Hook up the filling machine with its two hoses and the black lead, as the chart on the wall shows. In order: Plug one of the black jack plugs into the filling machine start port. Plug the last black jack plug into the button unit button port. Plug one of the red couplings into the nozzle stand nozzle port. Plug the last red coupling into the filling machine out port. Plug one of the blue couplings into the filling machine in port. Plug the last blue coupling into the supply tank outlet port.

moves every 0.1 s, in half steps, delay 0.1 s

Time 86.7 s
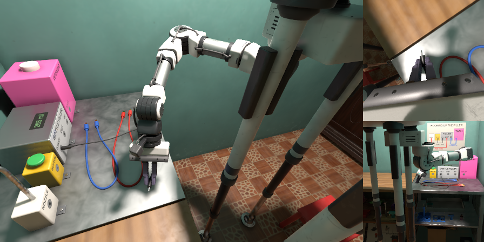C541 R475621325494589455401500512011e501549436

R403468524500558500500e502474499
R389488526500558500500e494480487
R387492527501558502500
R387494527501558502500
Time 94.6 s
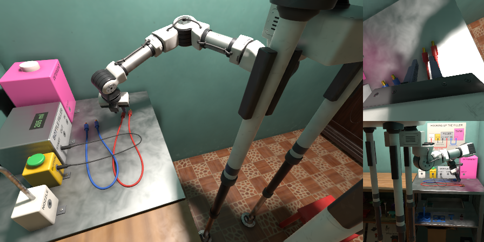C541 R433628415495589545599500510025e504546439

R501542511500502500500
R499530507
R499518503
hold
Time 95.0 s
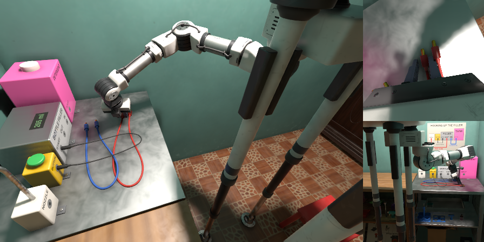C541 R433634416496589546600500509025e503549438

hold
R500506500500500500474
hold
hold
hold
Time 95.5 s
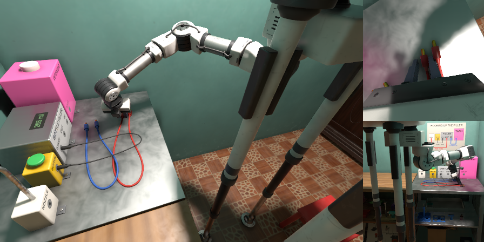C541 R433634416496589546600500509017e503549438

hold
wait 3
R500482500498496501500
R498456496498488501500
R500430480500476500500e513452509
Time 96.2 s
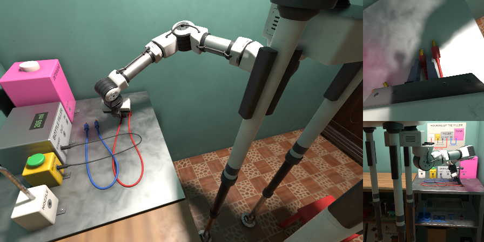C541 R433632416495589545599500512016e504547440

R500424456500464500500e510444502
R499444426500456500500e499458489
R500470403500452500500e487478477
R499486391500452500500e479492468
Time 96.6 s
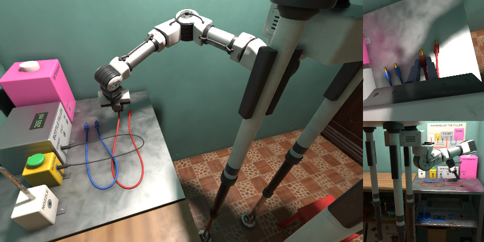C541 R433619405483589542593500537016e504538438

R498490389499452498500e477492464
R500492388499452498500e475496461
R500494388500450500500e479494463
R500494388498450501500e477498460
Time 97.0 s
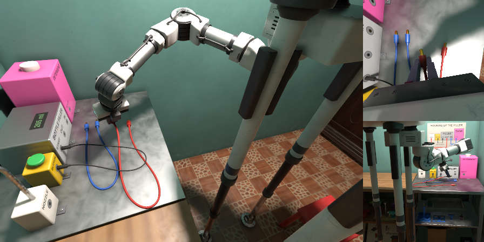C541 R432617382469589534574500567016e499537430

R499494386497450499500e476502458
R497492387499452498500e477502455
R498494389500452500500e478502453
R500492388500450500500e479502450
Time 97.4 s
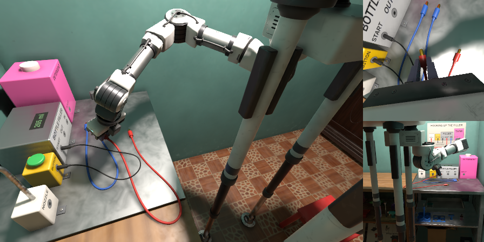C541 R432616358460589521546500589016e495537420

R499492386498450501500e480506452
R498492384498450501500e480506447
R499494386500450500500e481512449
R497492387499450498500e482514447
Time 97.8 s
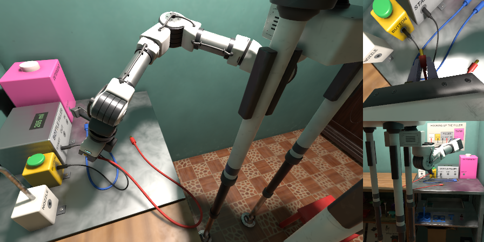C541 R431614334455589505512500599016e490538409

R496498390499452498500e485518448
R486520407498454501500e486526449
R477544429498458501500e488536459
R475552459498470501500
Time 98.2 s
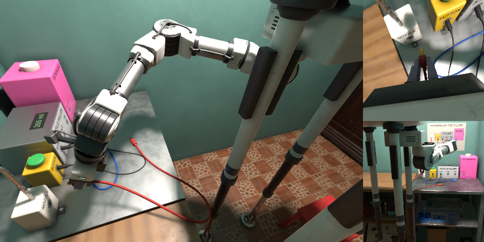C541 R429616313456589490478500597016e487544399

R478546481500484500500
R488526497500494500500
hold
hold
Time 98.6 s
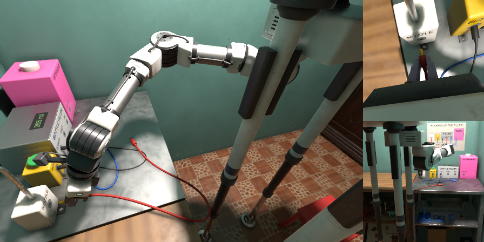C541 R425624309457589485467500594016e487548397

hold
hold
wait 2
R487500501
R474500501
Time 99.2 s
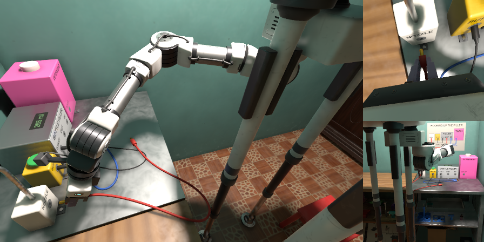C541 R425624310457589485467500594016e487549397

R471500498
R476500496
R477500493
R477500493
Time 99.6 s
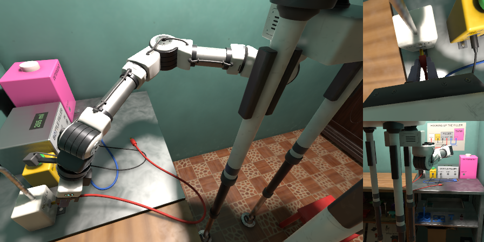C541 R419624309458589485467500594016e486551394

R479500492
R479498492499500503500e499496483
R479498492498500505500e498498486
R479498492
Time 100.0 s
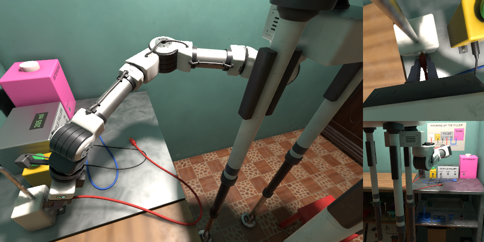C541 R416624308458589486468500595016e486551391

hold
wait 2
R486498493
hold
hold
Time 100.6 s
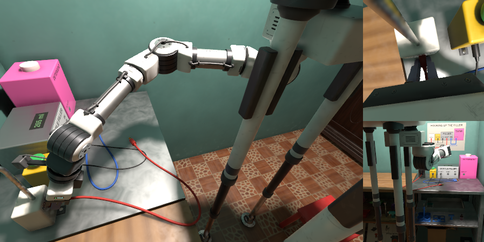C541 R415624308458589486467500595016e486551390

R491498495
R497498499
R502498499
R504498500
hold
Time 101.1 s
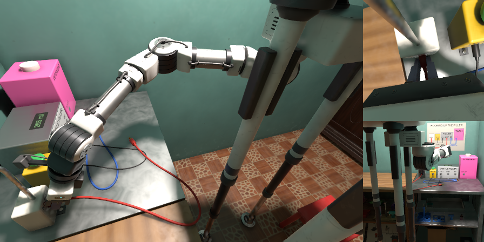C541 R415624308456589485467500595016e486551392

hold
R504498498500500500516
R501498497
hold
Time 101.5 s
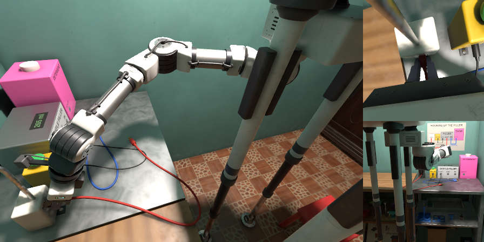C541 R415624308456589485468500595016e486551391

hold
hold
hold
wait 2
R511478506500502500500
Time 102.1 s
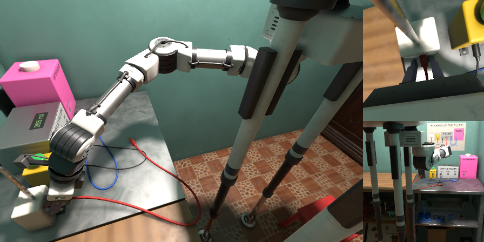C541 R416624308456589485467500595032e486551391

R525458515500506500500e504464523
R535454533500518500500
R538466551500530500497
R540480563500538500500
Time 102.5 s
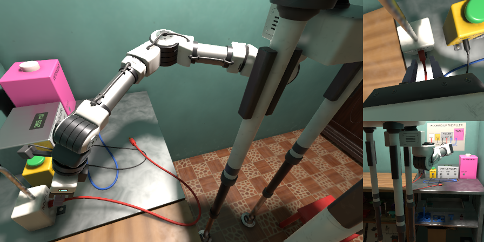C541 R421616312455588489476500597032e487544398

R540492569500540500500e511474543
R540498574502540499500e511476539
R541498576501540497500e512476536
R541500576499542498500
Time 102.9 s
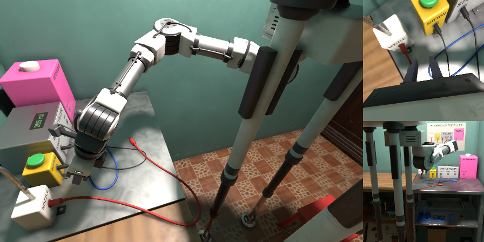C541 R430614327453588502504500600029e490539407

R540502574500542500500
R540506574502540499500
R540508574501540497500e514490535
R540510574499540498500e515492537
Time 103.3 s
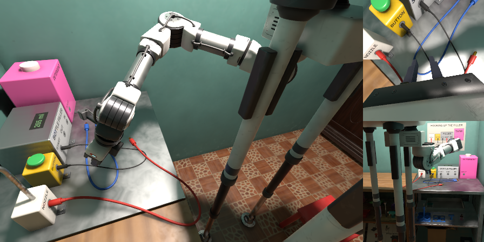C541 R438615342456589515532500595029e493537415

R542512573500540500500e516496539
R542514573502540499500e515500537
R541516571502540499500e515498533
R540516568500538500500
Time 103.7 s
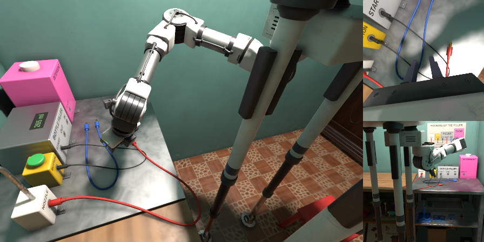C541 R447617357463589527558500581029e496536423

R538518564499536498500
R531516554499530498500
R523512540502520499500
R514506520502510499500
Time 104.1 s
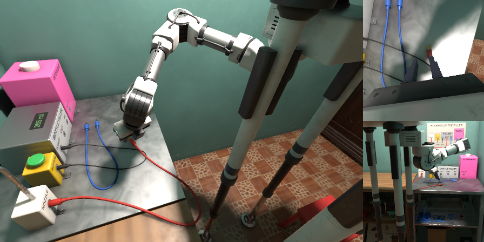C541 R454621369470589534576501565029e499538430

R506502508
hold
hold
hold
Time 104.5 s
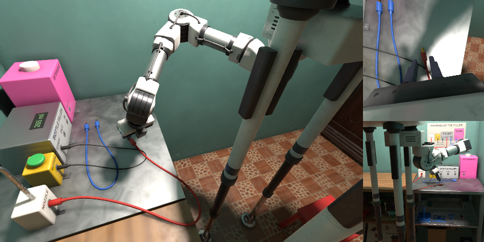C541 R456621371471589535577500563029e499538430

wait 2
R495522504e498508501
R491542509e496520502
R491552509497498499500e496526502
R493550508e497526503
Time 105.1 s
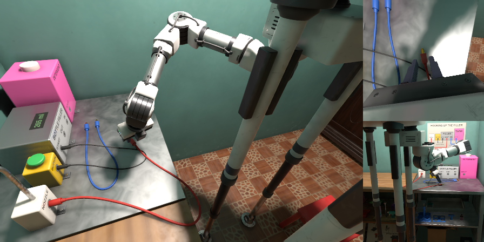C541 R454628372471589535577500564029e499541430

R494542507e497520497
R495530504e497518499
R497516503
hold
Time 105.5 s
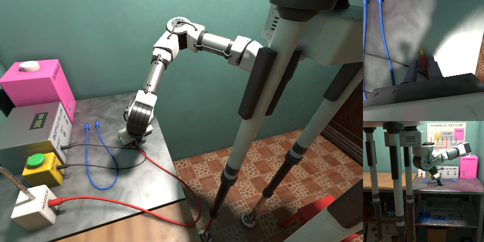C541 R454634373471590534577500564029e498545430

hold
R498506501500500500471
hold
hold
hold
